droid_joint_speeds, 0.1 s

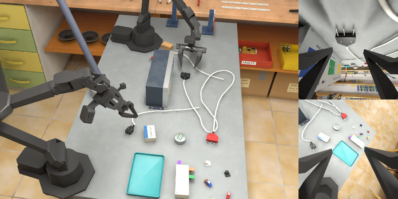R joints 30 -41 117 -4 68 155, 292 -352 303, 54 24 -81, 73 -61 31, 66. L joints 15 7 127 57 49 -116, 366 258 56, 3 -66 -75, 100 1 3, 63. Camera 597 -1066 1107, -23 68 -69, 95 31 -1

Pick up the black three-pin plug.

[0.00, 0.00, 0.00, 0.00, 0.00, 0.00, 0.00, 0.00, 0.12, 0.00, 0.03, 0.00, -0.11, 0.04]
